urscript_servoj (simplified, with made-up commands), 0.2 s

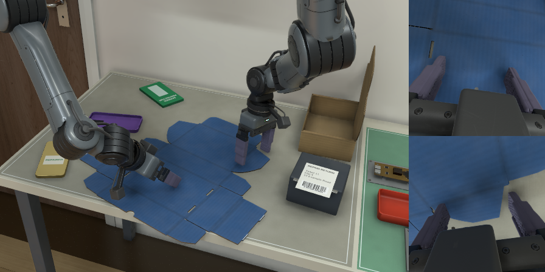R joints 5 13 -34 61 -35 -59 -6, 311 -151 820, -11 0 -99, 92 -37 -10, 94. L joints -1 11 -109 55 58 -32 56, 129 31 821, 63 -16 -76, -25 -97 0, 94. Torso joints 727. Base. Camera -644 -406 1540, 76 32 -57, 40 -91 3
right: servoj([0.0906, 0.2197, -0.5857, 1.0710, -0.6072, -1.0355, -0.0986])
right: rq_move(0)
left: servoj([-0.0218, 0.1845, -1.9050, 0.9680, 1.0043, -0.5665, 0.9777])
left: rq_move(1)
set_torso([0.727])
set_base([0.000, 0.000, 0.0000])

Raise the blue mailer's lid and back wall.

right: servoj([0.0927, 0.2200, -0.5936, 1.0608, -0.5961, -1.0227, -0.1037])
left: servoj([-0.0208, 0.1810, -1.8947, 0.9442, 0.9723, -0.5596, 1.0034])
left: rq_move(0)
set_torso([0.726])
set_base([0.000, 0.000, 0.0001])
